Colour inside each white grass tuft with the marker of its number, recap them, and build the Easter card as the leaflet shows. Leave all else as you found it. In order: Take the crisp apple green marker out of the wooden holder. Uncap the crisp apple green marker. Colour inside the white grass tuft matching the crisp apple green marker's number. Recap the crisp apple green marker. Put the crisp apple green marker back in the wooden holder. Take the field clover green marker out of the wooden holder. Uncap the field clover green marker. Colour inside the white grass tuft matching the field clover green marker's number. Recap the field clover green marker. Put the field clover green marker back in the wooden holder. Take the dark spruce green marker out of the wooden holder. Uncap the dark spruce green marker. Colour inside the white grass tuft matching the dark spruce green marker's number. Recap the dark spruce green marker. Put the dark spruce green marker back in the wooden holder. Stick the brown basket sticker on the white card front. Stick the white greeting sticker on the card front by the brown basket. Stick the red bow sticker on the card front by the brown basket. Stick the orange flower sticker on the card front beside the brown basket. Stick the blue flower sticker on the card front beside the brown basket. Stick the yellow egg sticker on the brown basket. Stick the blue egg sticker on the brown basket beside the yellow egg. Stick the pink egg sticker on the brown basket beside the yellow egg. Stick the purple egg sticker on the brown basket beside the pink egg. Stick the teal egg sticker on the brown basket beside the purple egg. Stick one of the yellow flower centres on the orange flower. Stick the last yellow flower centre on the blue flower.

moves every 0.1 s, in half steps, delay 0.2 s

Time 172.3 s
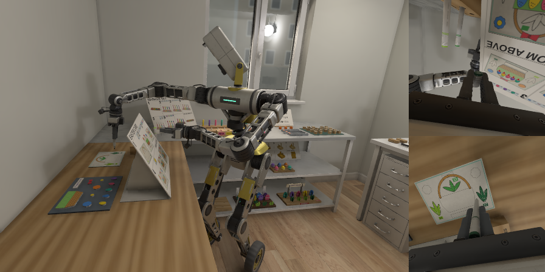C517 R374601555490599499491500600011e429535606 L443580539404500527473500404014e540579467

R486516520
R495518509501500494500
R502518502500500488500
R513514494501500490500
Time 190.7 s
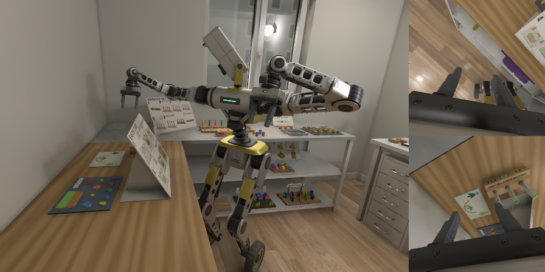C517 R386562587493596472599505491070e448541633 L547547443474594477434500575059e629521451

R490492513497536494500
R492492513497532494500
R493494509497524496500
R495496507498516498500
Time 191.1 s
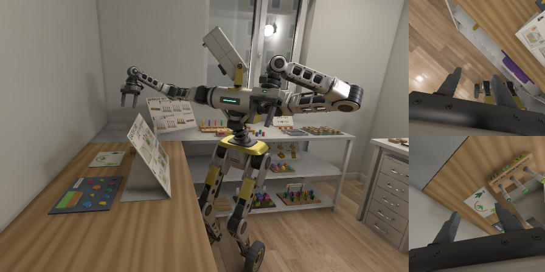C517 R384560590488595472594501465070e448541633 L547547443474594477434500575059e629521451

R496498503500508500500
R500500502500502500500
hold
R500500500
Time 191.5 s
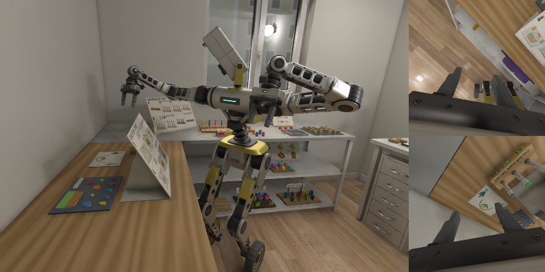C517 R383559591487595472591500458070e448541633 L547547443474594477434500575059e629521451

R500498498
R500490500e498494498 L500490500e500486502
R500474500e498478498 L500474500e500470502
R500458500e498462498 L500458500e498458500
R500450500e498456498 L500450500e498454498
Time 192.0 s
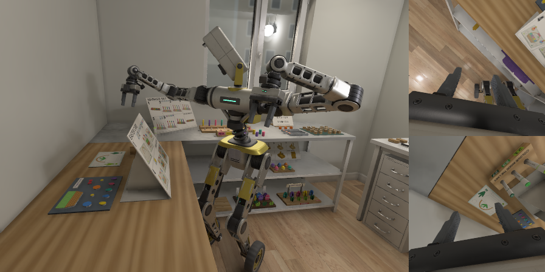C517 R383558591487595472591500458070e448539633 L547545443474594478434500575059e629518451

R500450500e498454498 L500450500e498452498
R500456500e500454500 L500456500e500454500
R500468500e504458503 L500468500e502460502
R500486500 L500484500
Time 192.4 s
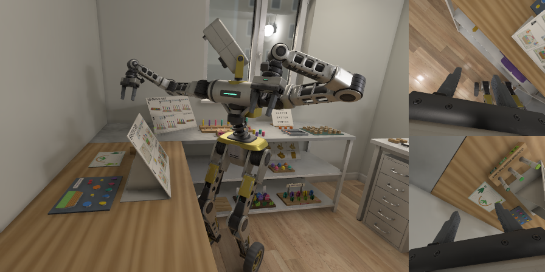C517 R383547591487595472591500458070e447529633 L547534443474594478434500575059e629508451

hold
hold
hold
hold
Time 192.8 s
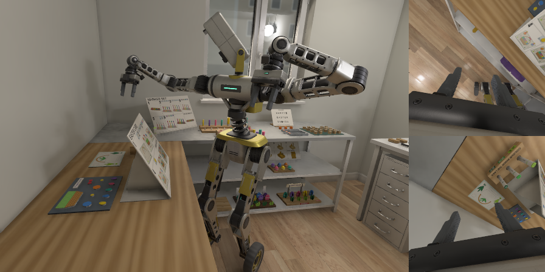C517 R383544591487595472591500458070e448527633 L547531443474594477434500575059e629505451

L500500500
B500500504
B499500512
B499500522
R500498498 L502500500 B499500532
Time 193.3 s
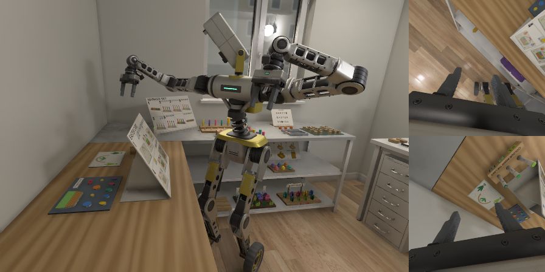C517 R383544589488595472591500459070e447527632 L549531443475594477433500574059e630505452

B498500541
R500500498 B498500550
B498500557
R500500498 L502500500 B497500563
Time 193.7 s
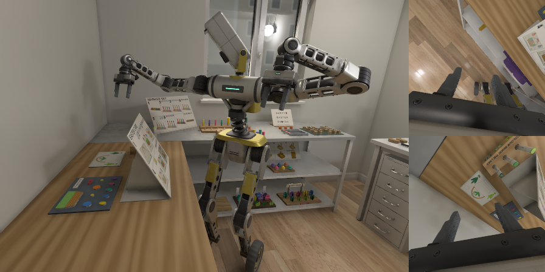C517 R380544569491595470596500471070e439527619 L563531445477594474425500566059e642505463

B497500569
B497500574
R500500498 B497499577
R500500498 B496499580
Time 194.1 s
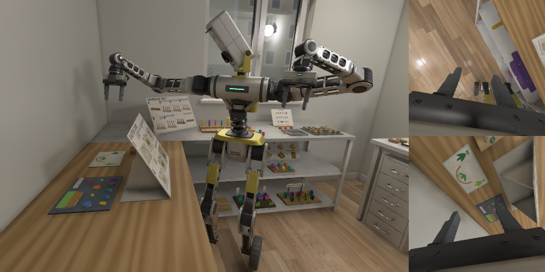C517 R381544535497595469600500491070e428526596 L586531451483594470413500549059e660505485

B496500581
B496500581
B497500580
B497500578
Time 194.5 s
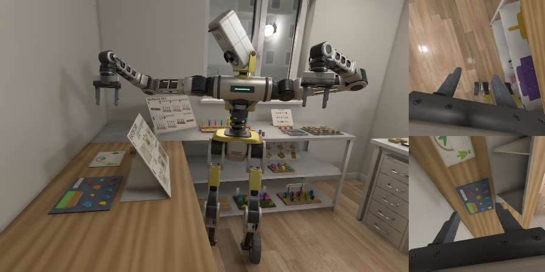C517 R392544496505595470599500515070e422526567 L610531464491594467404500526059e674505515

B497500574
B497500569
B497500564
B497500557
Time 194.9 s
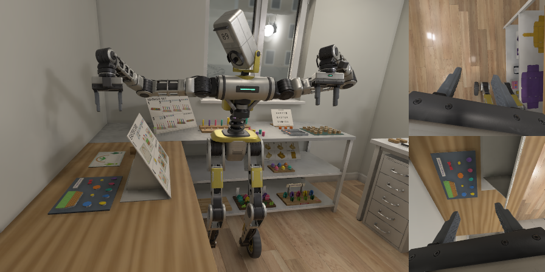C517 R410544463511595471593500537070e423526539 L630531481498594466400500504059e680505545

R499500501 B498499550
B498499542
L499500499 B499500533
R499500501 B499500523
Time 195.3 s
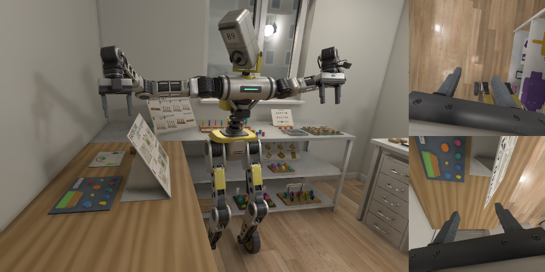C517 R425544443516595474586500551070e427526520 L640531495504594466401500488059e680505566

B499500513
R497500503 L497500497 B501500503
B510500491
B522500478
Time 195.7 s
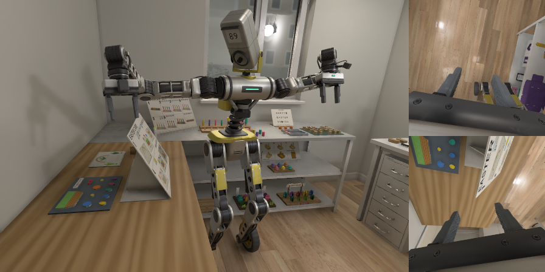C517 R431544438517595474584500555070e429527515 L643531499505594466401500484059e680505572

B536499465
R500502497 B547498454
B556497446
R497502500 L499500496 B560497442
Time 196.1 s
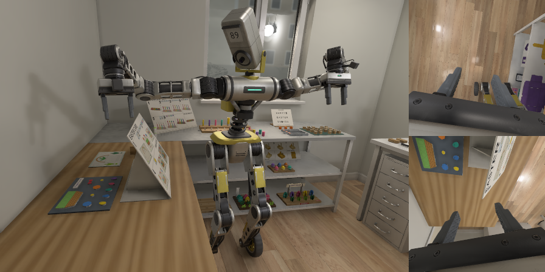C517 R423544437514595472589500546070e430527514 L640531477502594466400500493059e684505546

B561497440
B559497442
B553497447
B544498456
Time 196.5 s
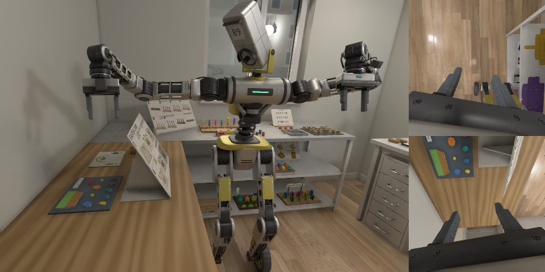C517 R410544436509595470595500530070e430527511 L631531436496594466401500511059e686505497

B533499467
R502498501 L501498505 B520499480
hold
R502498501 L502498505
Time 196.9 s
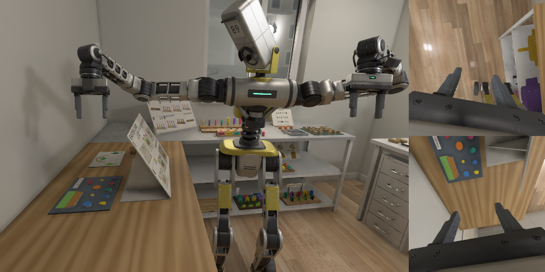C517 R402544437506595470598500520070e430527509 L622532414493594467402500521059e683505468

hold
R501500498
hold
hold
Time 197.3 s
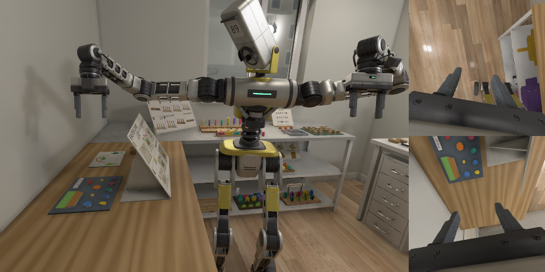C517 R402544437506595470598500520070e430527509 L622531415492594467402500522059e683505469

hold
R492512498504500502500
R481530497506502501500
R471552495512502500500
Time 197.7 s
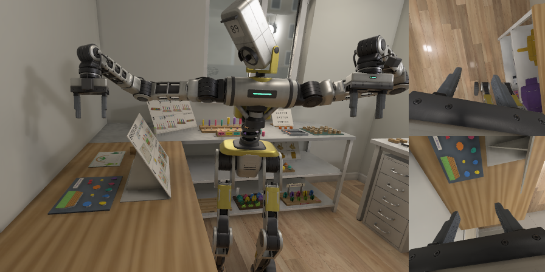C517 R402545437506595471598500520070e429526509 L622531415492594467402500522059e683505469

R462570495514502499500
R460582494515502494500
R460588494513502493500
R462592495512502495500
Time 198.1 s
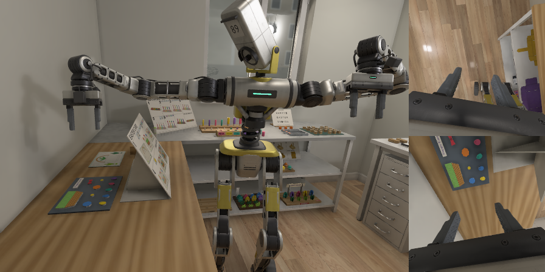C517 R394559436508598480598496518070e429524505 L622531415492594467402500522059e683505469

R465594497511502497500
R467594498508502498500
R469594499506502501500
R470594500
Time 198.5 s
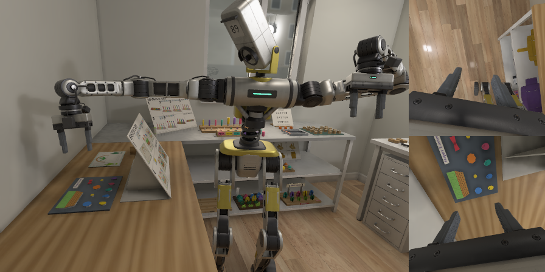C517 R386580435511599488598491516070e428523496 L622531415492594467402500522059e683505469

R474596502502500505500
R475596504502500508500
R477594505501500510500
R480586503499502511500
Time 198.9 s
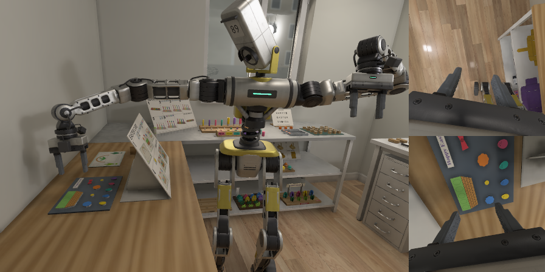C517 R381601435508599490599494516070e429525486 L622531415492594467402500522059e683505469

R485574503498502508500
R490550501
R496528500499500502500
hold
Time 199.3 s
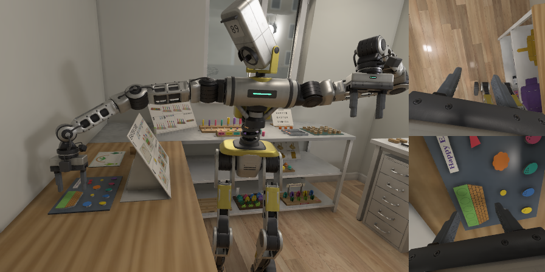C517 R377616436502599490599499515070e431532478 L622531415492594467402500522059e683505469

R500502500
R500500500
hold
R500500500
R497502496
R498506492
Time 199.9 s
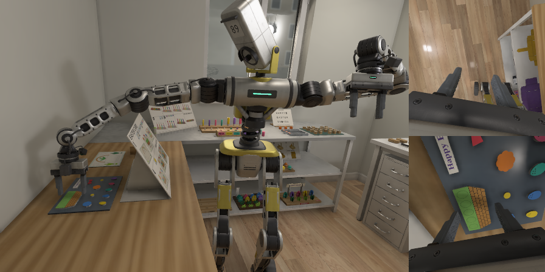C517 R377618436502599490599500515070e431533478 L622531415492594467402500522059e683505469

R498510487
R495510488
R496514491
R498516495
